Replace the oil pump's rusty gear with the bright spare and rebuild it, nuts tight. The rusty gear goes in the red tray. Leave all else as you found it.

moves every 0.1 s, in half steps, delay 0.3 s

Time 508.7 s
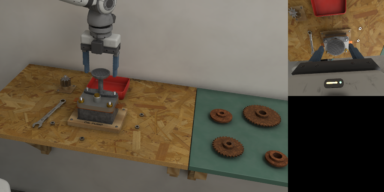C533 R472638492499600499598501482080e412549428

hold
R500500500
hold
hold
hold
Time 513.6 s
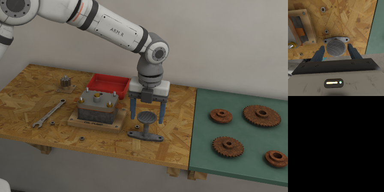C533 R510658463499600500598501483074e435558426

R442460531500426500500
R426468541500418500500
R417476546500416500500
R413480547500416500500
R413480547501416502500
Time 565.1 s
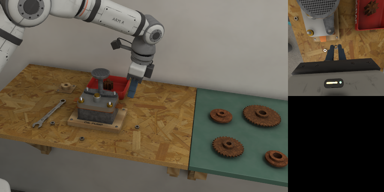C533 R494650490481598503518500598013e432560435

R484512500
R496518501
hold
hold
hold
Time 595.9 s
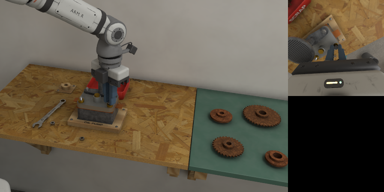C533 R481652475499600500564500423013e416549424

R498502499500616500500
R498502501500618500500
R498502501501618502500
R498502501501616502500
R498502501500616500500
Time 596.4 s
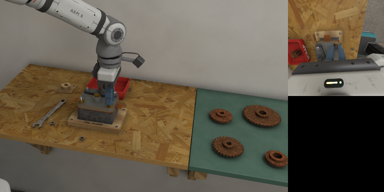C533 R481652475500600500466499406013e416549424

R498502501500618500500
R498502501500618500500
R498502501500616500500
R498502501500612500500
R500502500500594500500
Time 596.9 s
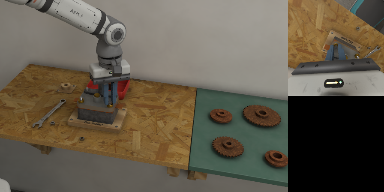C533 R481652475499600500402499481013e416549424

R500502500500570500508
R500502500500540500500
hold
hold
R500498500500492500500
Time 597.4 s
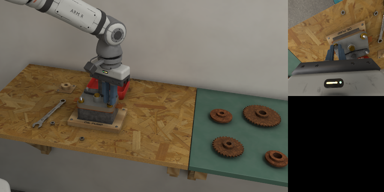C533 R481652475499600499414500551018e416549424

R500498500500452500500
R500500500500408500500
R500500500501384502500
R500500500501378502500
R500498500500378500500
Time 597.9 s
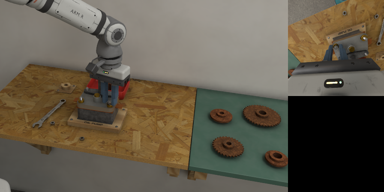C533 R481652475499600499402499521021e416549424

R500498500500378500500
R500500500500378500500
R500500500501378502500
R500500500500378500500
R500500500500378500500
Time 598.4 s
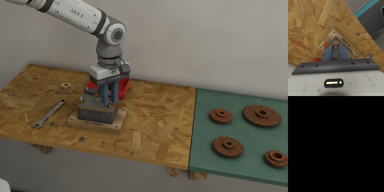C533 R481652475499600499436499423021e416549424

R500500500500378500500
R500498500501378502500
R500498500500378500500
R500500500500378500500
R500500500500378500500
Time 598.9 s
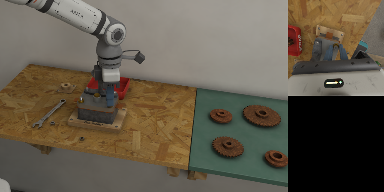C533 R481652475499600500539500408021e416549424

R500500500500378500500
R500500500500378500500
R500500500500378500500
R500500500500378500500
R500498500500378500500
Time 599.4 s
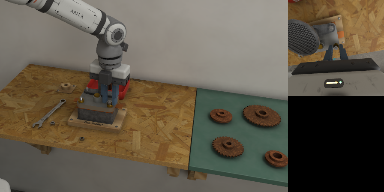C533 R481652475499600500600501492021e416549424

R500498500500378500500
R500500500500378500500
R500500500500378500500
R500500500500386500490
R500500500500428500500
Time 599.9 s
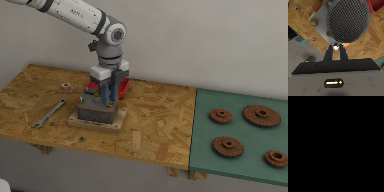C533 R481652475499600500553501585021e416549424

R500500500500472500500
hold
hold
hold
R500498500500546500500
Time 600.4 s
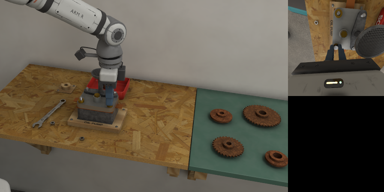C533 R481652475499600500502500600013e416549424

R500500500500592500500
R500500500500616500500
R500500500500618500500
R500500500500618500500
R500500500500616500500
R500500500500616500500
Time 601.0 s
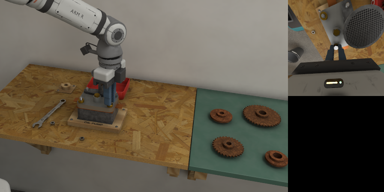C533 R481652475499600500560501580013e416549424

R500500500500618500500
R500500500500618500500
R500500500498616501500
R500500500498616501500
R500500500499618498500
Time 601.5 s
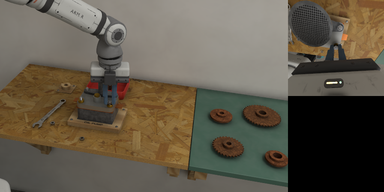C533 R481652475499600500599501487013e416549424

R500500500499618498500
R500500500500616500500
R500500500500616500500
R500500500500618500500
R500500500500618500500
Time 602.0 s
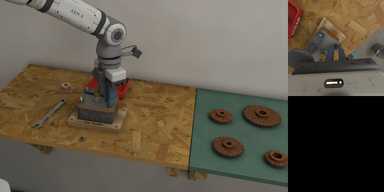C533 R481652475499600499539500408013e416549424

R500500500500616500500
R500500500500616500500
R500500500500618500500
R500500500499618498500
R500500500499616498500
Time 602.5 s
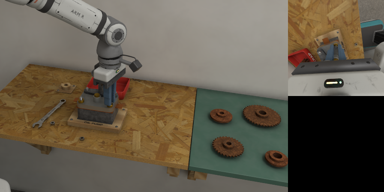C533 R481652475499600499440499420013e416549424

R500500500500616500500
R500500500500614500500
R500498500500594500500
R500498500500568500507
R500500500500538500500
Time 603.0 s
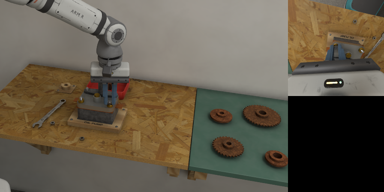C533 R481652475499600500401499512013e416549424

hold
hold
R500500500500492500500
R500498500500452500500
R500498500500406500500
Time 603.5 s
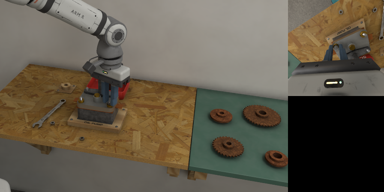C533 R481652475498600500415499552020e416549424

R500500500500382500500
R500500500500378500500
R500500500500378500500
R498500501500378500500
R498500501501378502500
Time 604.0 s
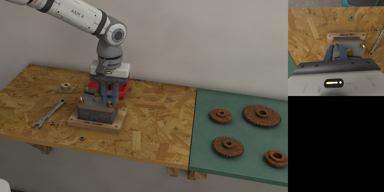C533 R481652475499600499401499489020e416549424

R500500500501378502500
R502500499500378500500
R500500500500378500500
R500498500500378500500
R500498500501380502500
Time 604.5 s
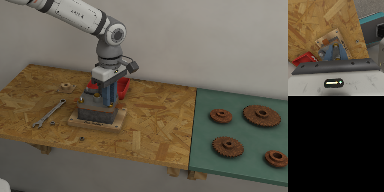C533 R481652475499600499464499407020e416549424

R500500500501380502500
R500500500500378500500
R500500500500378500500
R500498500500378500500
R500500500500378500500
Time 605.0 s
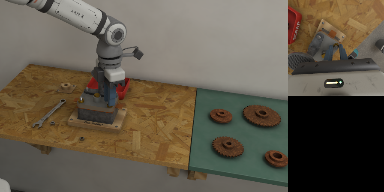C533 R481652475499600500566501425020e416549424

R500500500500378500500
R500500500500378500500
R500500500500378500500
R500500500500378500500
R500498500500378500500
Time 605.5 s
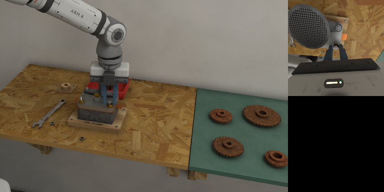C533 R481652475499600499597501524020e416549424

R500498500500378500500
R500500500501386502491
R499500498500426500500
hold
R500500500500496500500
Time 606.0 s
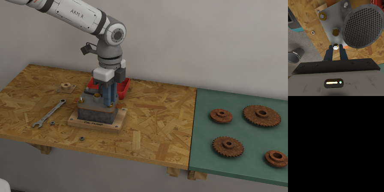C533 R481652475499600500524501597020e416549424

hold
hold
R500500500500546500500
R500500500500592500500
R500500500500616500500
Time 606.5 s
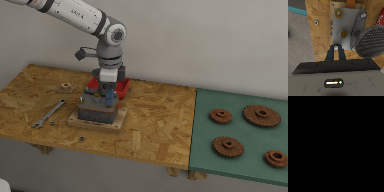C533 R481652475499600499502501600013e416549424

R500500500500618500500
R500500500499618498500
R500500500499616498500
R500500500500616500500
R500500500500618500500
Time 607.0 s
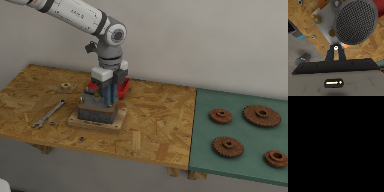C533 R481652475499600500576501565013e416549424

R500500500500618500500
R500500500500616500500
R500500500500616500500
R500500500500618500500
R500500500500618500500
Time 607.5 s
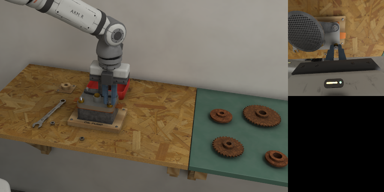C533 R481652475499600499594501467013e416549424

R500500500500616500500
R498500501500616500500
R498500501500618500500
R498500501500618500500
R498500501500616500500
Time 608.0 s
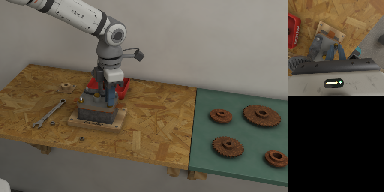C533 R481652475499600499519500402013e416549424

R498500501500616500500
R498500501500618500500
R498500501500618500500
R498500501500616500500
R499500502500616500500
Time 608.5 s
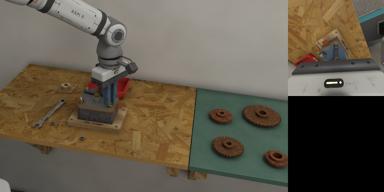C533 R481652475499600499425499434013e416549424

R501500502500614500500
R501500502499594498500
R501500502499568498507
R501500502500538500500
hold
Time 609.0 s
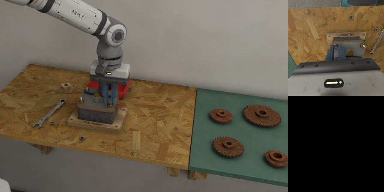C533 R481653475498600500405499530013e416549425

R500500500
R499500498502492499500
R500500500502452499500
R500498500500410500500
R500498500500388500500
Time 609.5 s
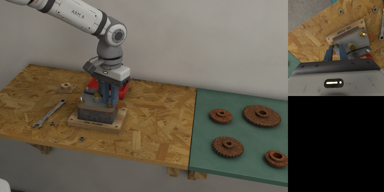C533 R481653475499600499414499552020e416549424

R500500500500384500500
R500500500500384500500
R500500500500382500500
R500500500500382500500
R500500500500384500500
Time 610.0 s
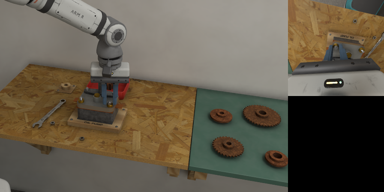C533 R481653475499600500404499471020e416549424

R500500500500384500500
R500498500500384500500
R499498498500382500500
R500500500500382500500
R500500500498384501500
